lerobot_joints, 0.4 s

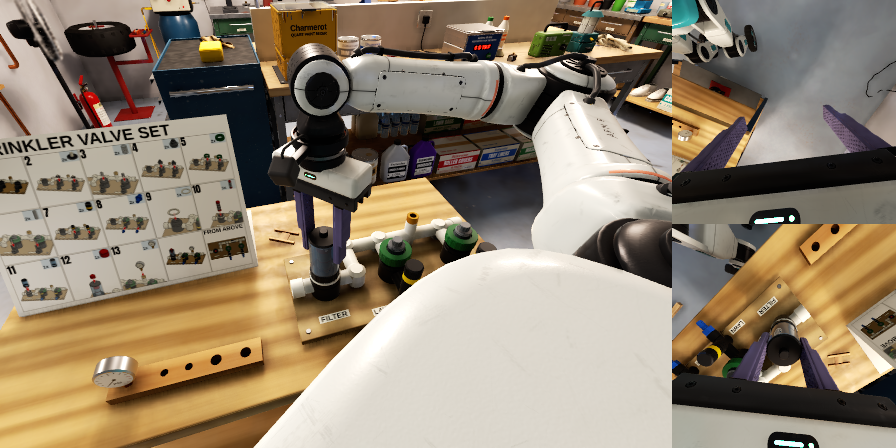R joints 96 74 -87 124 96 -97 133, 360 -316 128, 0 0 -100, 99 13 0, 49. L joints 2 123 19 95 126 -105 15, 346 440 339, 0 0 -100, 0 100 0, 128. Torso joints 372. Base. Head -50 42. Camera 124 -64 488, 48 -57 -67, -77 -64 0
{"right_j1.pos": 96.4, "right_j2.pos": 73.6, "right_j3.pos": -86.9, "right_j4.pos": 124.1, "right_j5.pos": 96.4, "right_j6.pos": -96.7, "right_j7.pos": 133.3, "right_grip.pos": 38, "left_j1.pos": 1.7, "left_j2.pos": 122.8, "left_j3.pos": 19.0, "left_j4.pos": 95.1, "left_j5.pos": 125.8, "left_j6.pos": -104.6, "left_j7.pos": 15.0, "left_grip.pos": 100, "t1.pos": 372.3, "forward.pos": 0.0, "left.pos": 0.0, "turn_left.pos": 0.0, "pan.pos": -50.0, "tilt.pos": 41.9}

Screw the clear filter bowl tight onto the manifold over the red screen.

{"right_j1.pos": 96.4, "right_j2.pos": 73.7, "right_j3.pos": -86.9, "right_j4.pos": 123.9, "right_j5.pos": 96.3, "right_j6.pos": -96.7, "right_j7.pos": 135.0, "right_grip.pos": 47, "left_j1.pos": 1.8, "left_j2.pos": 122.8, "left_j3.pos": 19.0, "left_j4.pos": 95.1, "left_j5.pos": 125.8, "left_j6.pos": -104.6, "left_j7.pos": 15.0, "left_grip.pos": 100, "t1.pos": 372.3, "forward.pos": -0.1, "left.pos": 0.1, "turn_left.pos": 0.0, "pan.pos": -49.9, "tilt.pos": 41.9}
